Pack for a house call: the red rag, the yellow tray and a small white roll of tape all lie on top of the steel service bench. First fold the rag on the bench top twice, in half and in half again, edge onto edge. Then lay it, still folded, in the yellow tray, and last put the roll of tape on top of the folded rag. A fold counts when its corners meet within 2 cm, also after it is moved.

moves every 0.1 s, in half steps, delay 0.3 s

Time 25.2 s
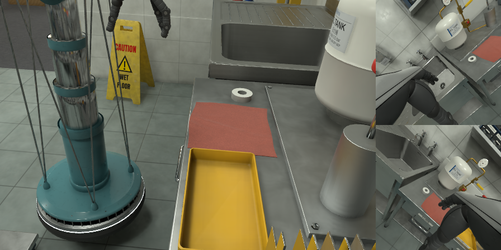C532 R474549421500600500600500492096t515488623i521606624m504606625e381500397 L487531498500600500400500508096t515512623i521394624m504394625e486472568

hold
R500504500 L500504500e496522505
R500516500e498522506 L500518500e489564509
R500534500e497542510 L500534500e482600512
R500548500e497552510 L500548500e476618510
R500556500e497556512 L500556500e471620509
R500554500e497552510 L500554500e474606505
R500546500e500548506 L500546500e479590502
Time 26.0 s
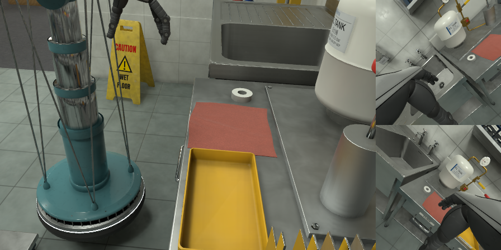C532 R474553421500600500600500492096t515488623i521606624m504606625e381504398 L487534498500600500400500508096t515512623i521394624m504394625e484483569

R500542500e501546504 L500542500e481582501
R500542500e500546506 L500544500e477586500
R500542500e498546506 L500542500e474586497
R500538500e498546506 L500538500e471588494
R500528500e499544502 L500528500e470586490
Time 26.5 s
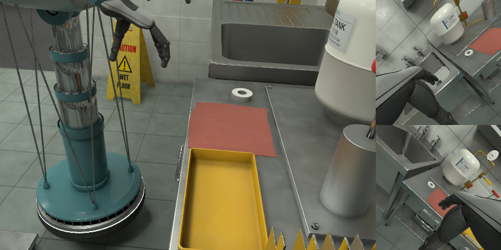C532 R474566421500600500600500492096t515488623i521606624m504606625e380518400 L487547498500600500400500508096t515512623i521394624m504394625e478510570

Re499528502 Le468566489
hold
L498500499
hold
hold
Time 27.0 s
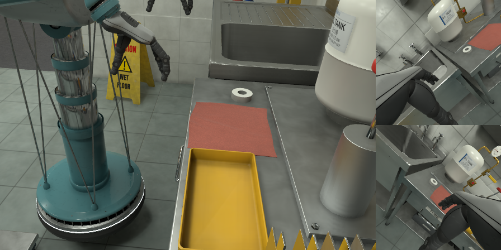C532 R474574421500600500600500492096t515488623i521606624m504606625e380528401 L487556498500600500400500508096t515512623i521394624m504394625e471531569

hold
R515502490499500496500t500505501i500495501m500495500
R531502479498500491500t500510501i500490501m500489500
R546502469499500487500t500511501i500488501m500488500
R556502464498498483500t500513500i500488500m500488500
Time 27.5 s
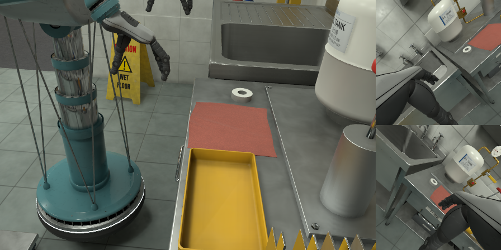C532 R474574421500600500600500492096t515488623i521606624m504606625e380528402 L487556498500600500400500508096t515512623i521394624m504394625e470532568

R566502458499498481500t500512500i500489500m500488500
R571504453498500479500t500512500i500489500m500488500
R569508455498500477500t500513500i500489500m500488500
R558514462498500479500t500512500i500489500m500488500
R541522472497500487500t500510500i500494500m500493500
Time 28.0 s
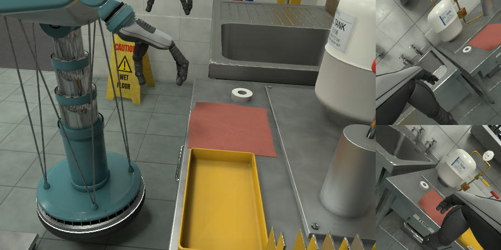C532 R487574413512599499599488493069t515505624i521588626m504589625e386530400 L487556498500600500400500508096t515512623i521394624m504394625e470532568

R526528482t500502500m500499500
R510522492501500498500i500497500m500498500
R502510499i500499500m500499500
Rt500504499i500497499m500498499
Rt500502500i500498500m500498500
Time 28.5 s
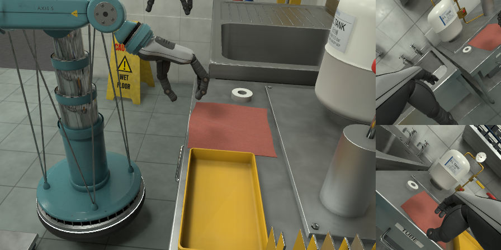C532 R501579404525597498596475493041t515519625i521575626m504576625e393533401 L487556498500600500400500508096t515512623i521394624m504394625e470532568

Rt500502500i500498500m500499500
R500498500t500504500i500496500m500498500 Le494508498
Rt500501500i500499500m500499500 L500504500e487518496
Ri500501500e499504496 L500510500e483528495
Re500508494 L500516500e483534495
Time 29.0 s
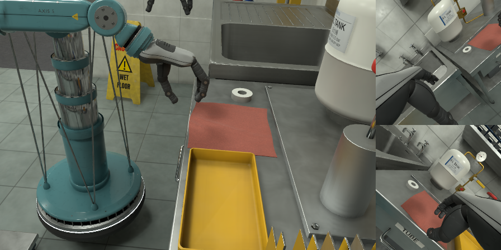C532 R501580404526597498596474493037t515521624i521572625m504573625e394533401 L487556498500600500400500508096t515512623i521394624m504394625e470532568

Re500512492 L500522500e483538493
Re498516491 L500526500e493536496
R500498500e499520489 L500530500e512526501
Re499522487 L500534500e528516504
Re499522487 L502536501e534514505
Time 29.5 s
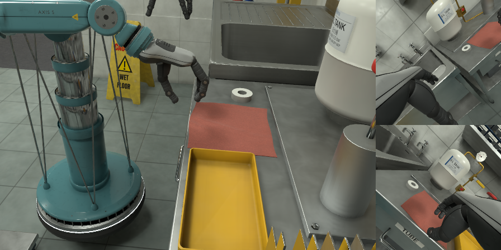C532 R501580404526597498596474493035t515522624i521572625m504572625e393535400 L487560498500600500400500508096t515512623i521394624m504394625e466539567

Re502524486 L502538501e534516503
R500498500e502526486 L500542500e534518503
Re502526484 L500544500e533520501
Re504524485 L501544498e531522500
Re504524485 L501546498e527524499
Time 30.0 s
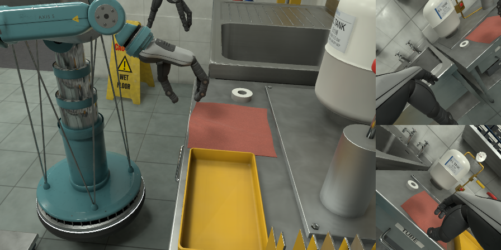C532 R501580404526597498596474493035t515522624i521572625m504572625e393540397 L487569498500600500400500508096t515512623i521394624m504394625e472544568

Re504524487 L500546500e527524499
Re506524487 L499544502e527524499
Re506524487 L500542500e528522497
Re506524487 L500540500e526522495
Re506524487 L500538500e526524495
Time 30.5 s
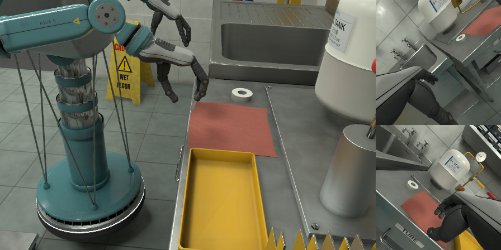C532 R501579404526597498596474493035t515522624i521572625m504572625e394547393 L487581498500600500400500508096t515512623i521394624m504394625e479550568

R500502500e507524489 L500534500e522522494
Re507522491 L500530500e520518495
Re506516493 L500524500e516514494
R500502500e505514495 L500522500e514510495
Re503512497 L498518499e511508497
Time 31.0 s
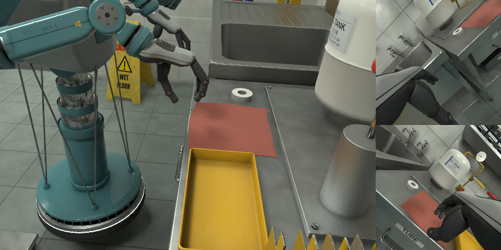C532 R501580404526597498596474493035t515522624i521572625m504572625e396553390 L487590498500600500400500508096t515512623i521394624m504394625e486556567

L500512500e507504498
Le504502499
L500502500
hold
hold
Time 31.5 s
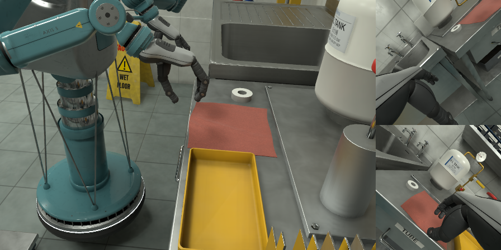C532 R501580404526597498596474493035t515522624i521572625m504572625e397557389 L487595498500600500400500508096t515512623i521394624m504394625e490559566

R502516501
R504532499
R506540500
R506538500
R506538500
R506538500
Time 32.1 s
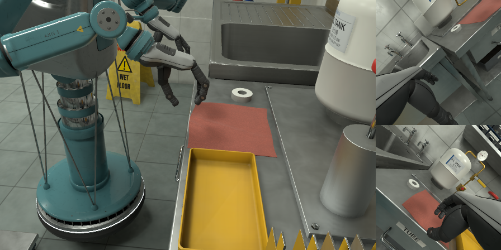C532 R502583404526597498596474493035t515522624i521572625m504572625e397558390 L487596498500600500400500508096t515512623i521394624m504394625e490559566

R506536500
R504530499
R502518501
R500508500500502500500
hold
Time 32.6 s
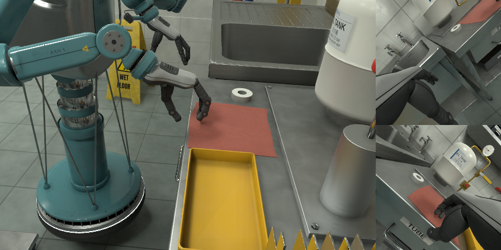C532 R503593404526597498596474493035t515522624i521572625m504572625e397562392 L487596498500600500400500508096t515512623i521394624m504394625e490559566

hold
R500508500
R500512500m500500501
hold
hold
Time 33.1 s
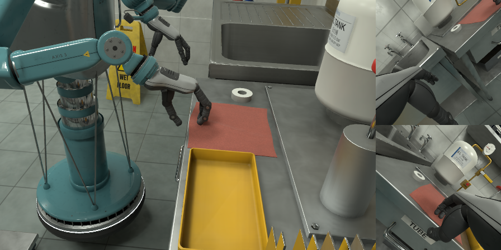C532 R504595404526596498596474492035t515522624i521572625m504572625e397563393 L487596498500600500400500508096t515512623i521394624m504394625e490559566

R491514502499500489500
R485516502499500475500
R479518502499500466500
R479518500497500466500
R481518501497500466500m500497500
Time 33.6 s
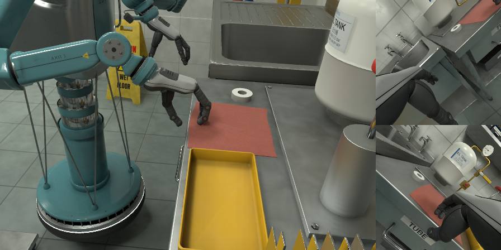C532 R504595404528596497596472493035t515522624i521572625m504571625e395565395 L487596498500600500400500508096t515512623i521394624m504394625e490559566

R481518501497500466500m500496500
R481518501497500466500i500499500m500495499
R484514500496500468500m500495499
R490502499498500479500i500498500m500495499
R499490498m500495499
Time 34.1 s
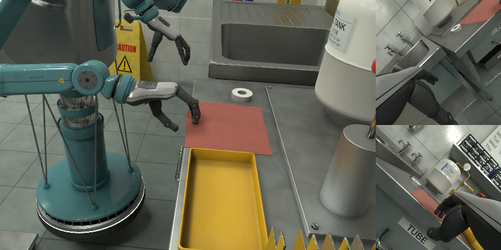C532 R500597405559581495581441494037t515522624i521573625m504575626e380571409 L487596498500600500400500508096t515512623i521394624m504394625e490559566

R519486497
R536488496m500501500
R530488496
R513484499
R499480502m500501500
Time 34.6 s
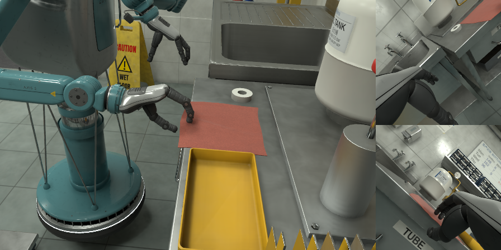C532 R499597404571570494570429495034t515522624i521571626m504570625e378572413 L487596498500600500400500508096t515512623i521394624m504394625e490559566

R498480499m500501500
R501482498
R500484500
hold
hold
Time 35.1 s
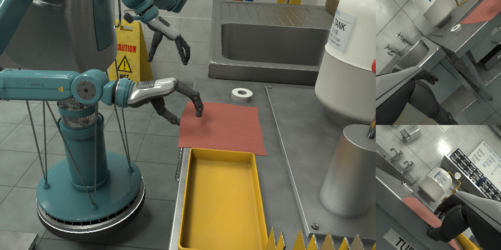C532 R504592404571571494570429495035t515522624i521571626m504571625e381573411 L487596498500600500400500508096t515512623i521394624m504394625e490559566

hold
Rt500505500i500495500m500495500
R498500499
R496502501i500494500m500495500
R496502501t500504500i500494500m500495500
R496502501t500504500i500494500m500495500
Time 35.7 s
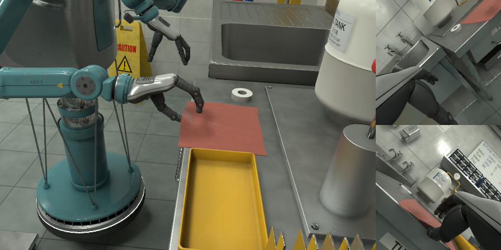C532 R504590404571571494570429495033t515523624i521570626m504571625e381573411 L487596498500600500400500508096t515512623i521394624m504394625e490559566

R496502501t500504500i500494500m500495500
R496502501t500504500i500494500m500494500
R496502501t500504500i500494500m500494500
R496502499t500504500i500494500m500494500
R496504499t500504500i500494500m500494500
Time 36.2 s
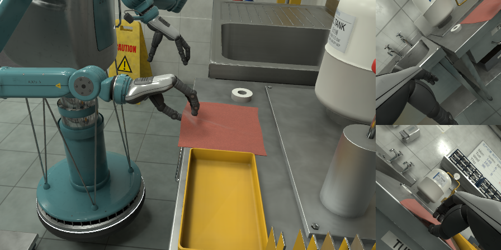C532 R502590404571571494570429495017t515530624i521561626m504562626e380572411 L487596498500600500400500508096t515512623i521394624m504394625e490559566

R496504501t500504500i500493499m500494499
R496502501t499505500i500493498m500494499
R496502501t499505500m500494500
R496502501t500506500
R496502501t500507499m500497500
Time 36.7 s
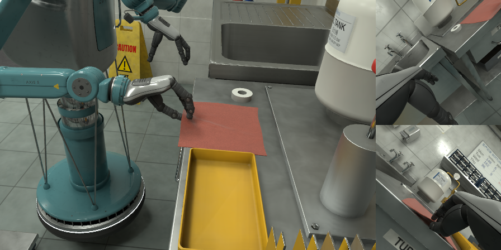C532 R501591404571570494570429495004t516535624i521553626m504554626e379572412 L487596498500600500400500508096t515512623i521394624m504394625e490559566

R498498499501500502500t501506499i500499500m500499499
R502494499502500507500t501508498i499496499m500497499
R506490500501500513500t501512496i499493498m501495498
R508486500500500521500t502515495i499491496m501494497
R513482499503500528500
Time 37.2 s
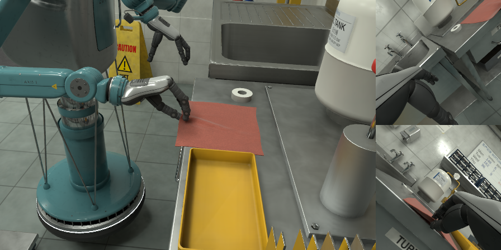C532 R500591404570571495571429495000t514537625i522551626m504549626e378571412 L487596498500600500400500508096t515512623i521394624m504394625e490559566

R518478497503500534500
R524476496504500536500
R532476498504500536500
R540480497504500532500
R550484493501500527500
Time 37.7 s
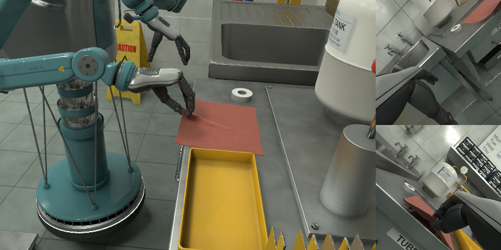C532 R503588404555584496583445494000t515538625i522550625m504548626e384568403 L487596498500600500400500508096t515512623i521394624m504394625e490559566

R558486493500500521500
R562488492502500517500
R565492491502500515500
R565496491502500515500
R567498491502500515500
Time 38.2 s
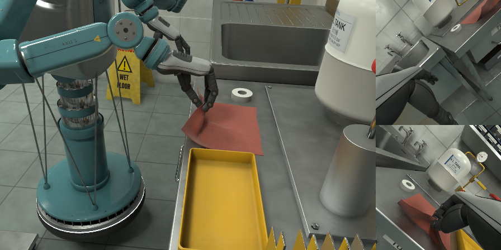C532 R513584403530595497595470493000t515538625i522550625m504548626e406559388 L487596498500600500400500508096t515512623i521394624m504394625e490559566

R569502492502500517500
R566502493502500521500
R549500497503500528500
R532500498504500532500
R521500498503500534500
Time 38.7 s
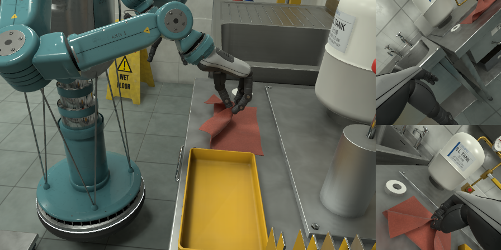C532 R529583401515599499599485492000t515538625i522550625m504548626e429556387 L487596498500600500400500508096t515512623i521394624m504394625e490559566

R517502498503500536500
R517504498502500538500
R517504498502500538500
R517504498503500534500
R515506498502500530500
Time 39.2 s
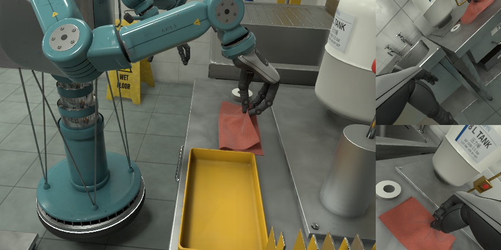C532 R537584400485599501599515492000t515538625i522550625m504548626e451553394 L487596498500600500400500508096t515512623i521394624m504394625e490559566

R511506499501500525500
R508504500501500519500
hold
hold
hold
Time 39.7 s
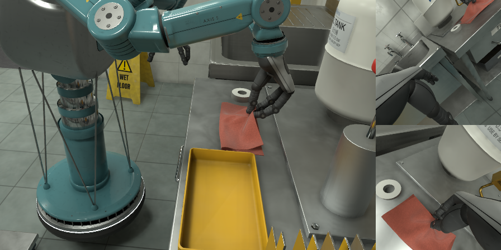C532 R539585400459591503591541493000t515538625i522550625m504548626e469544404 L487596498500600500400500508096t515512623i521394624m504394625e490559566

R501500498
hold
R502504499
R508512500499500496500
R511516499498500491500
R511514499499500489500
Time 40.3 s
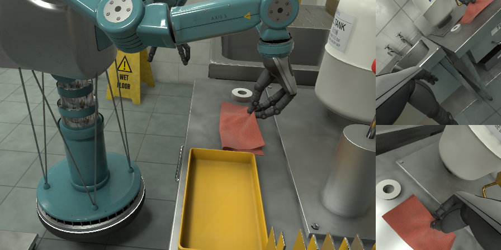C532 R540585400453588503588547493000t515538625i522550625m504548626e471543406 L487596498500600500400500508096t515512623i521394624m504394625e490559566

R507510498499500489500
R506510500501500490500
R504506499500500492500
hold
hold
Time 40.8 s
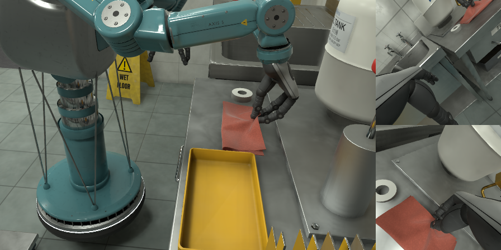C532 R542588400459591503591541493000t515538625i522550625m504548626e470545406 L487596498500600500400500508096t515512623i521394624m504394625e490559566

hold
Rt501513496i498492498m500496498
R502498499t500499500i500506502m499510502
R504496499t500472503i500532504m499536504
R504494501t501454499i500545501m500547501
R502496501t501456497i499543497m501543497
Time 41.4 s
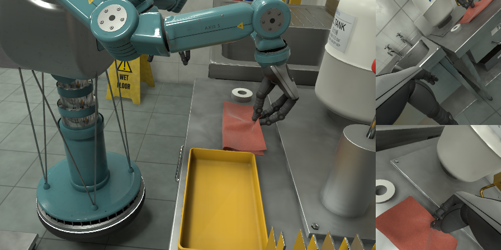C532 R543589400463593503593537493000t515538625i521551626m504548626e468546405 L487596498500600500400500508096t515512623i521394624m504394625e490559566

R502496501i499526496m501531496
R509490498500500494500i499522494m501529496
R513482499498502485500i499522493m501529495
R508472500498504477500i500524494m501529495
R504460499497508472500i500525493m500528494
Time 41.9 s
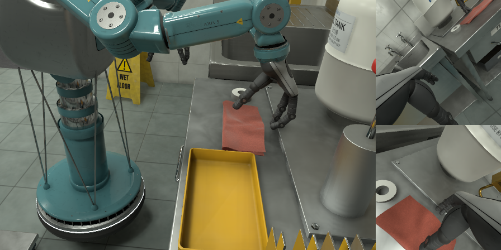C532 R542587400462593502592538493081t516491624i521588628m504587627e469546405 L486595498500600500400500508096t515512623i521394624m504394625e490559566

R485470500496518476500i500502499m499500500
R475474499496528478500i500493503m499490503
R471480500495532482500m500488504
R473484501495534482500i500496502
R475490501496534484500m500497501
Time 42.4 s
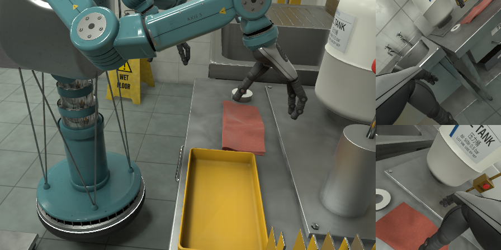C532 R543581400479598502597521486096t516489623i521613621m505616621e461549399 L487596498500600500400500508096t515512623i521394624m504394625e490559566

R479496500497536489500
R485498500498538493500i500499500
R491500502497538497500
R493502502496538499500
R494502500497538497500
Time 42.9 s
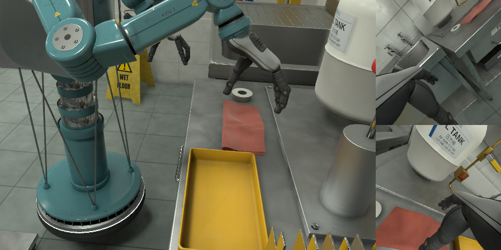C532 R537577400496600502588504453096t516489623i521605625m504604625e451554394 L487596498500600500400500508096t515512623i521394624m504394625e490559566

R494502500497538497500
R494502500496538499500
R493502502496538499500
R493504502497538497500
R494504500499534498500
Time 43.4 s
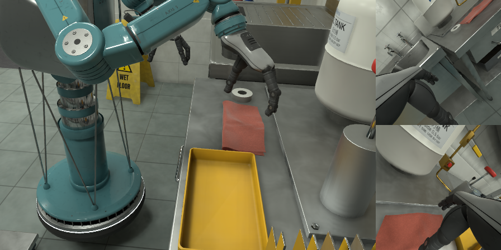C532 R535577400499600500567501426096t516489623i521604624m504604625e453556397 L487596498500600500400500508096t515512623i521394624m504394625e490559566

R496504501498530499500
R498502501498524499500
R498502501498518499500
R498500499498510499500
hold
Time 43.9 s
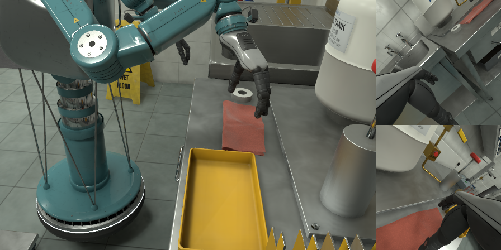C532 R533578400500600498541498409096t516489623i521604624m504604625e458558402 L487596498500600500400500508096t515512623i521394624m504394625e490559566

hold
hold
R499518502
R501536502500502500500e492508500
R501546502
R501548502500504500500
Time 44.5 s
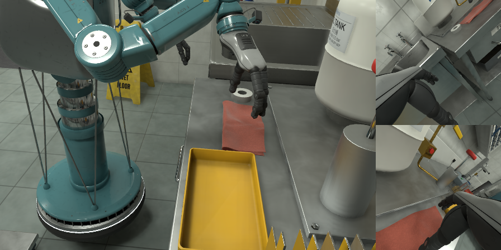C532 R533578400501600497535497406096t516489623i521604624m504604625e459558404 L487596498500600500400500508096t515512623i521394624m504394625e490559566

R501542502
R501534502
R500530500
R500526500
R500516500
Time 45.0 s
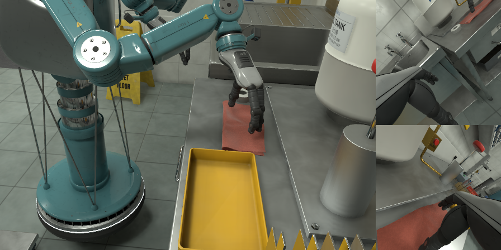C532 R533588401501600497533497406096t516489623i521604624m504604625e457562405 L487596498500600500400500508096t515512623i521394624m504394625e490559566

R498510501
R496510501500494500500
R491508502500486500500
R485508502498478501500t499501500
R481508503498474501500t498502500
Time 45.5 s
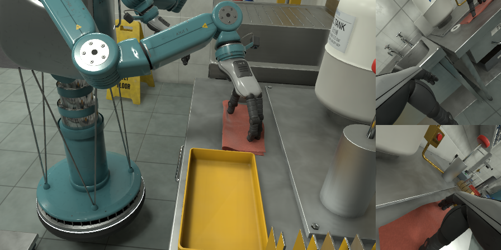C532 R533593401501600498533497406096t515489623i521604624m504604625e456563406 L487596498500600500400500508096t515512623i521394624m504394625e490559566

R477510502499468502500
R475510499500464500500t498503501
R475508501500464500500
R475508501498464501500t498503500
R479508502498462501500
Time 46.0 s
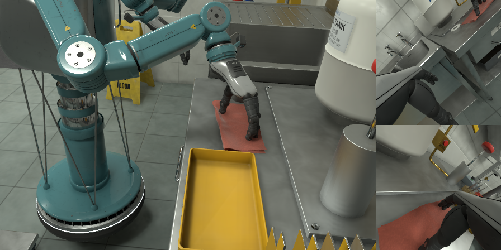C532 R530593401501600498550498413096t516489623i521604624m504605625e449563400 L487596498500600500400500508096t515512623i521394624m504394625e490559566

R483508502500462500500m500498500
R487508501500462500500t499503500e460476470
R492508500498462499500t499504501e466474472
R494508500498462499500
R494508500500462500500
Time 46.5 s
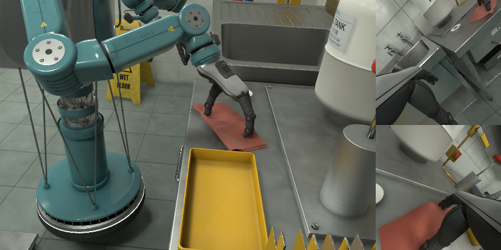C532 R525593402502600499575498434096t515491623i521604624m504605625e438560392 L487596498500600500400500508096t515512623i521394624m504394625e490559566

R494508498500464500500
R494508498498464499500
R494508498498462499500m501500500
R494510498500462500500
R494510498500462500500
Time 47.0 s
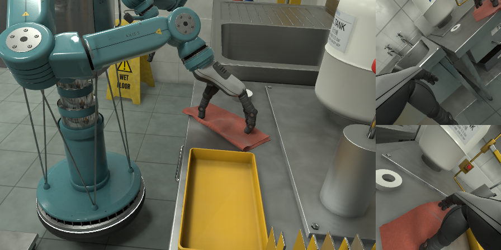C532 R523593402502600499592498461096t516492623i521604624m504604625e431554386 L487596498500600500400500508096t515512623i521394624m504394625e490559566

R494510498501462498500m500500501
R494510498501462498500m500500501
R494510498500462500500
R494510498500464500500 L501500498
R494510498500464500500
